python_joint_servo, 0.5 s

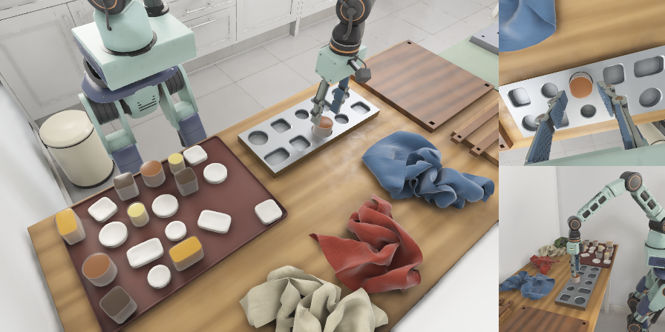R joints -40 42 -9 88 8 51 28, 496 305 94, 0 0 -100, -1 -100 0, 61. Torso joints 399. Base. Camera 868 -256 669, -48 40 -78, 62 79 2
arm.servo_j([-0.695, 0.732, -0.166, 1.534, 0.138, 0.887, 0.490])
arm.gripper.move(0.061)
torso.move(0.399)
base.move(0.000, 0.000, 0.000)

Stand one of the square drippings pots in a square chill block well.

arm.servo_j([-0.588, 0.542, -0.187, 1.765, 0.124, 0.850, 0.375])
